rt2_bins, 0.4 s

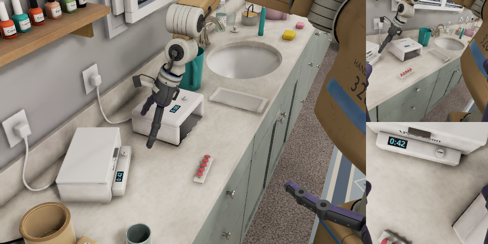R 460 -417 1004, 41 -6 -91, -12 -99 1, 126, tips 0 -74 146, 0 74 146. L 295 99 1248, -9 -99 -11, -97 6 25, 126, tips 0 75 146, 0 -74 147. Camera 610 373 1579, -25 -78 -58, -95 31 -1

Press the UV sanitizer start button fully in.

0 127 129 128 128 128 128 0 128 128 128 128 128 128 128 128 128 128 128 128 0 128 128 128 128 128 128
